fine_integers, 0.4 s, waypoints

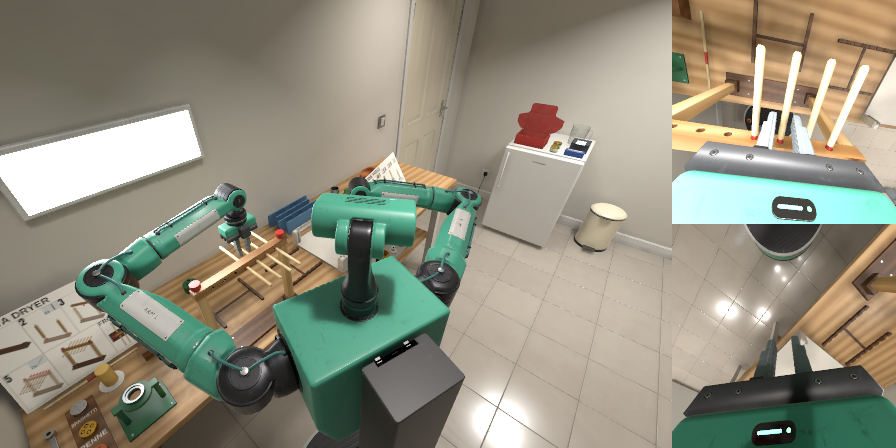R 474 -268 1131, 0 0 -100, 34 94 0, 22. L 555 138 1186, 0 1 -100, 34 -94 -1, 22. Base. Camera -296 235 1865, 71 -38 -59, -48 -87 -2
47402,-26802,113058,-5412,-30929,-4,2239,55510,13817,118595,-30886,-5358,-4,2239,0,0,0

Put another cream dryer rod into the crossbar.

47404,-26848,113048,-5412,-30930,3,2239,55461,16137,121440,-30897,-5361,95,2239,-1,0,0
